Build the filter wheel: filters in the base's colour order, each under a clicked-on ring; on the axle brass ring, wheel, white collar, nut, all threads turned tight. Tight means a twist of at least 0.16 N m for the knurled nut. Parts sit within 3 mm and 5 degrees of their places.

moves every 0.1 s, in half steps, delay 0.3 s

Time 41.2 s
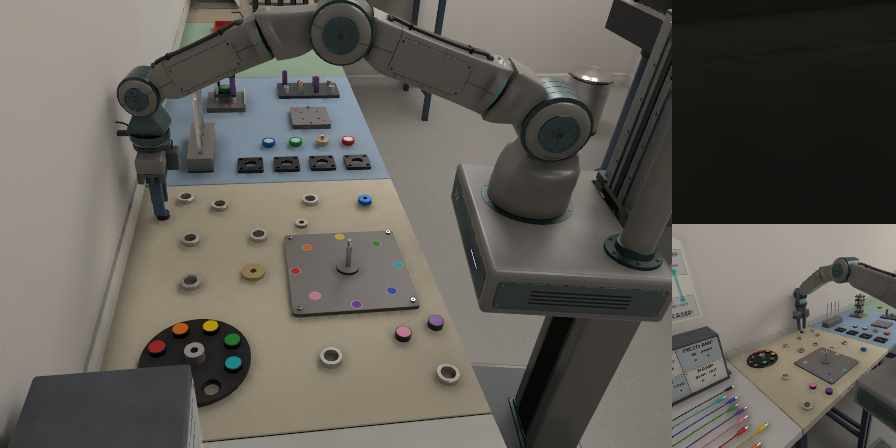C536 R422655474500600500486500599037e504564471

hold
R500500500500500500464
hold
hold
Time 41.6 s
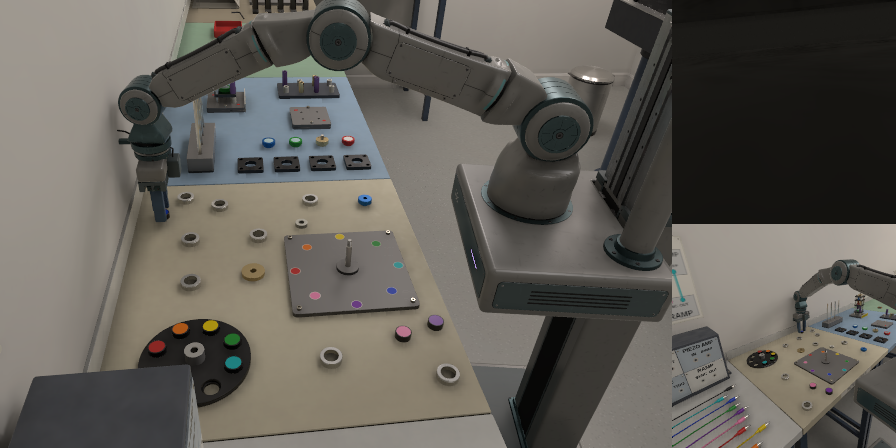C536 R421658474500600500486500599037e503566471

hold
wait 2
R504484493
R510470479
R521464450
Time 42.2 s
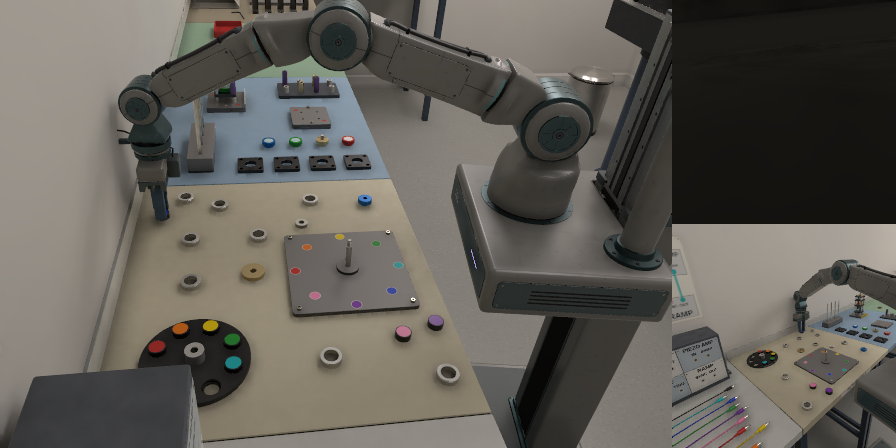C536 R422658474500600500486500599024e503567471

R531470421
R539476403
R541480402
R541484404
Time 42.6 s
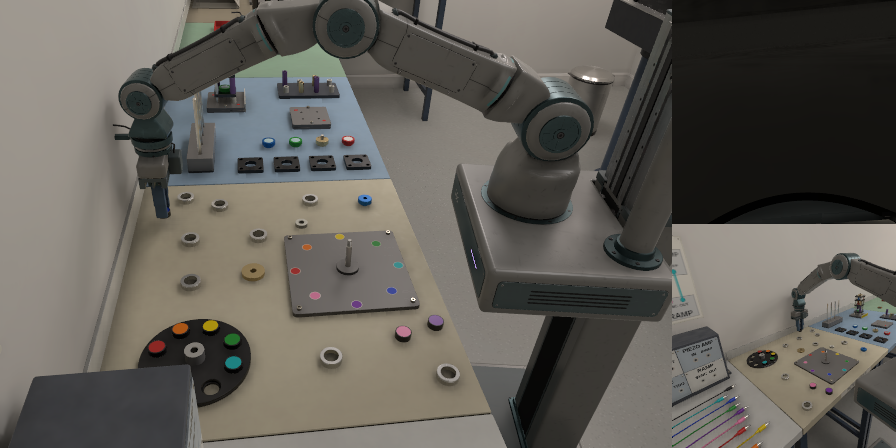C536 R426652464500600500486500599024e506558466

R539488405
R539490405
R539490403
R541492402
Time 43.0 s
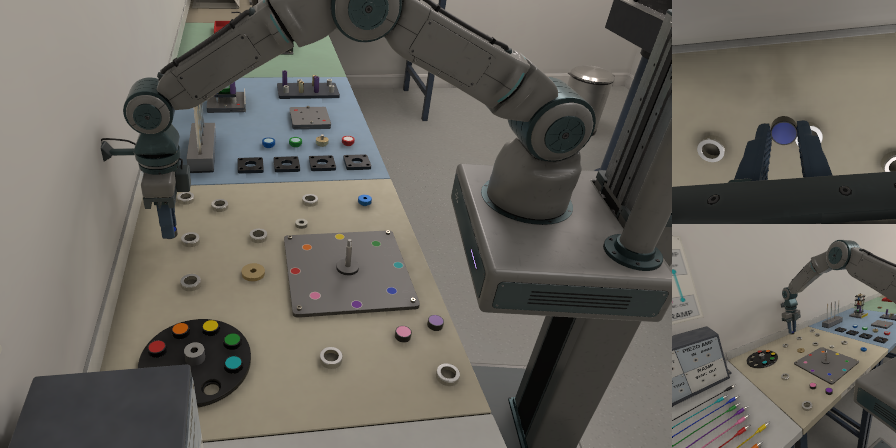C536 R433649445500600500486500599024e510551458

R541494402
R541494404
R541496404
R541498402
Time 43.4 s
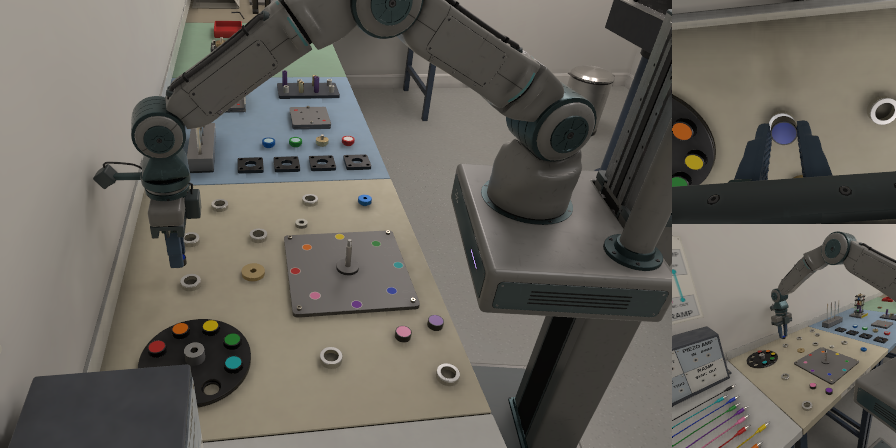C536 R443647421500600500486500599024e517545444

R539500403
R539502403
R539504405
R538508407
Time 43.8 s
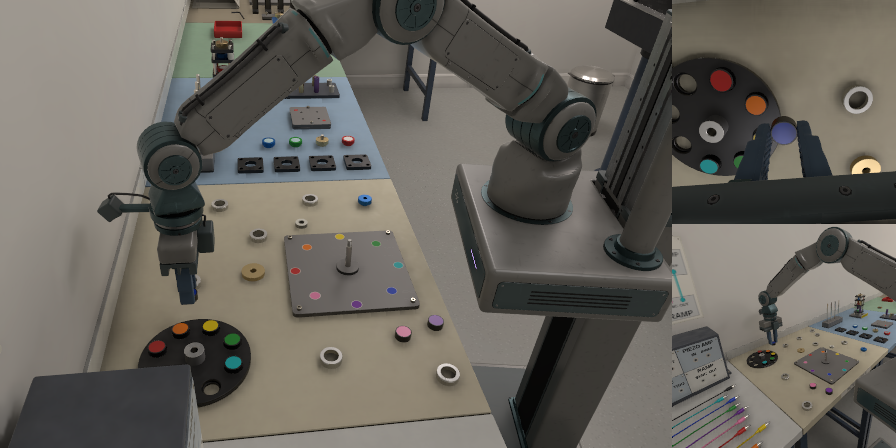C536 R451646402500600500486500599024e520544436

R535510414
R529514432
R520518452
R511514475
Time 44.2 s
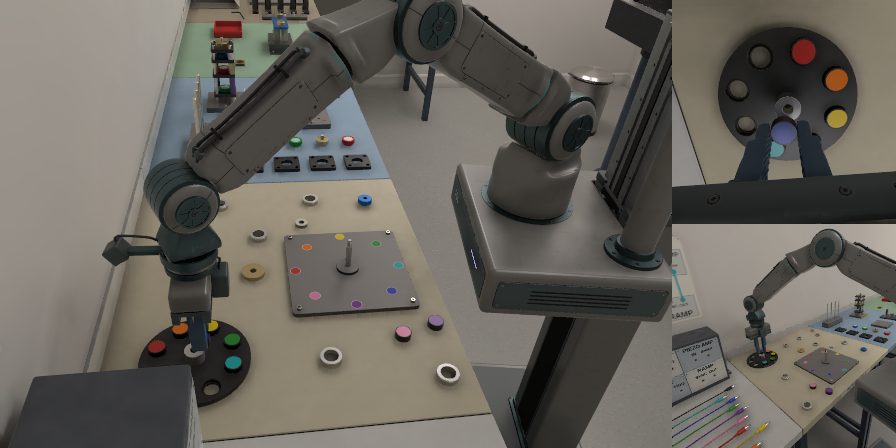C536 R459648382500600500486500599024e524546425

R504508491
hold
hold
hold
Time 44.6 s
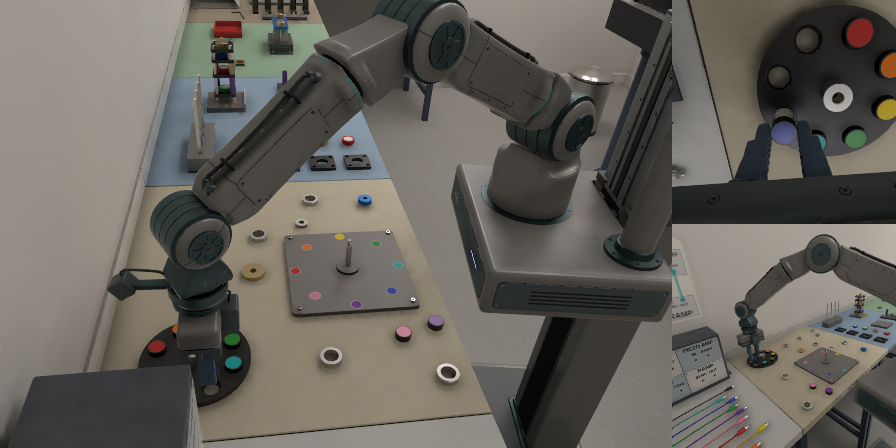C536 R463651372500600500486500599024e525550418

R499514502
R499528502
R498530500
R500522500
R500514502
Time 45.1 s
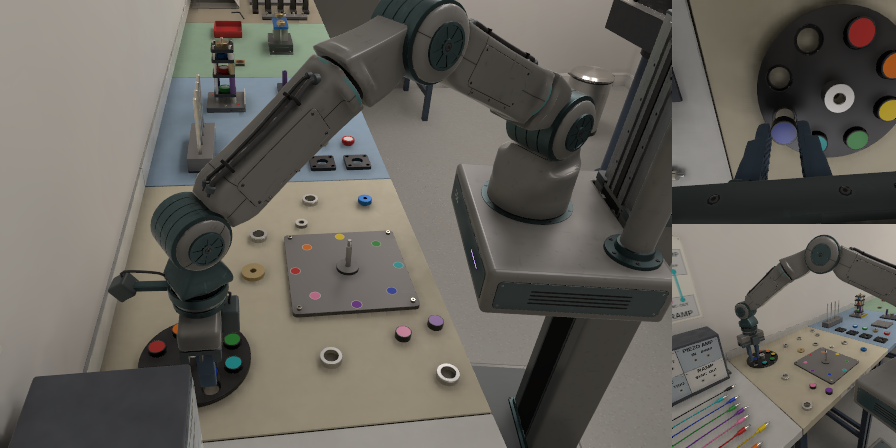C536 R463653373500600500486500599024e525552418

R500508500
hold
R500504500500500500510
R500504500500500500506
